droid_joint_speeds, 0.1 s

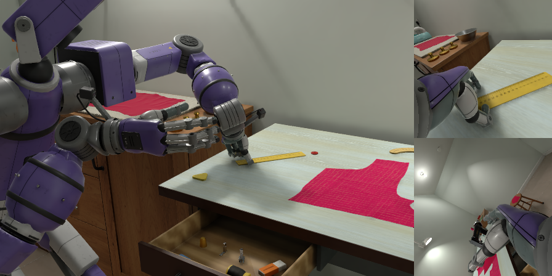R joints 73 21 -46 137 -9 -64 140, 515 54 287, 44 89 13, 90 -44 -4, 96, tips 15 -12 123, 21 106 124, 4 106 125, -13 107 122. L joints 35 95 -25 122 -118 101 3, 318 512 -1, 21 25 -95, 79 -62 1, 27, tips 17 -18 106, 16 -77 108, 6 -44 74, -10 -40 66. Torso joints 281. Camera 1034 -572 524, -59 74 -33, 79 61 -5

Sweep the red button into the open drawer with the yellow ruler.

[-0.01, 0.01, 0.01, 0.02, 0.01, 0.00, 0.00, 0.00, 0.000, 0.000, 0.000, 0.000, 0.000, 0.000, 0.000, 0.000, 0.000, 0.000, 0.000, 0.000, 0.09, 0.17, 0.05, 0.05, 0.19, 0.02, -0.04, 0.69, 0.000, 0.000, 0.000, 0.000, 0.000, 0.000, 0.000, 0.000, 0.000, 0.000, 0.000, 0.000, 0.000]
